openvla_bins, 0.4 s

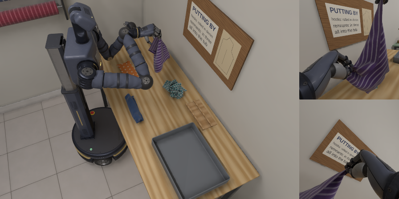R 55 -405 1496, 69 29 67, 68 -56 -46, 0, tips 11 44 124, 22 51 126, 2 49 125, -13 47 122, -27 49 109. L 35 -392 1750, 42 87 25, -88 32 35, 0, tips 15 -46 122, 23 -57 125, 4 -55 124, -12 -51 122, -27 -53 109. Base. Camera 1414, 1 -61 -79

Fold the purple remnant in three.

128 128 128 128 128 128 0 128 128 128 128 128 128 128 128 128 128 128 128 128 128 128 128 128 128 128 128 128 0 128 128 128 128 128 128 128 128 128 128 128 128 128 128 128 128 128 128
